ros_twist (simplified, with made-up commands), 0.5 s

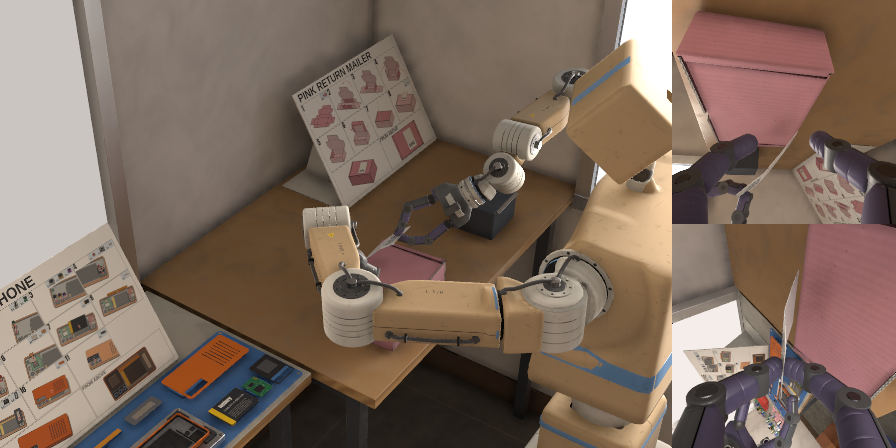R 473 -22 978, 63 53 -57, -64 -6 -77, 0, tips 0 -7 145, 0 4 145. L 498 113 955, 19 -61 -77, 96 29 0, 42, tips 0 29 146, 0 -29 147. Base. Camera -371 1386 2135, 48 -67 -57, -81 -58 0

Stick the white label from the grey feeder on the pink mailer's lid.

right_twist: {linear: {x: -0.004, y: 0.005, z: -0.031}, angular: {x: 0.00, y: 0.00, z: -0.02}}
right_gripper: {position: 0.000}
right_thumb: {thumb_x: 0.000, thumb_y: 0.000, thumb_z: 0.000}
right_index: {index_x: 0.000, index_y: 0.000, index_z: 0.000}
left_twist: {linear: {x: 0.000, y: -0.001, z: 0.000}, angular: {x: 0.00, y: 0.00, z: 0.00}}
left_gripper: {position: 0.042}
left_thumb: {thumb_x: 0.000, thumb_y: 0.000, thumb_z: 0.000}
left_index: {index_x: 0.000, index_y: 0.000, index_z: 0.000}
cmd_vel: {linear: {x: 0.000, y: 0.000}, angular: {z: 0.000}}
